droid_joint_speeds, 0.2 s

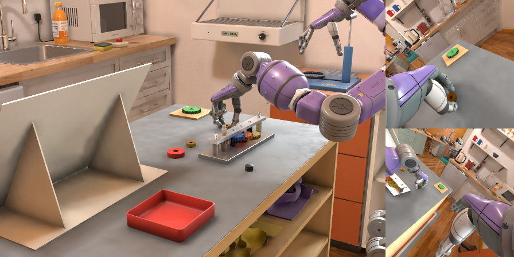R joints 156 17 -80 126 -87 100 -71, 353 38 215, 0 0 -100, 100 0 0, 96, tips 15 -12 123, 21 106 124, 4 106 125, -13 107 122. L joints 82 50 -36 99 56 -78 16, 597 257 18, -1 0 -100, -97 26 1, 25, tips 15 -24 124, 24 -64 125, 6 -65 126, -10 -43 56. Torso joints 352. Base. Camera 189 1698 489, 32 -90 -31, -94 -34 -1

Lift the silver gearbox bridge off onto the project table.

[0.00, 0.00, 0.00, 0.00, 0.00, 0.00, 0.00, 0.00, 0.000, 0.000, 0.000, 0.000, 0.000, 0.000, 0.000, 0.000, 0.000, 0.000, 0.000, 0.000, 0.02, 0.00, 0.00, 0.00, 0.01, -0.02, 0.00, 0.56, -0.001, 0.041, 0.000, 0.000, -0.056, 0.000, 0.000, -0.054, 0.000, 0.000, 0.006, 0.024, 0.000, 0.000, 0.000, 0.00]
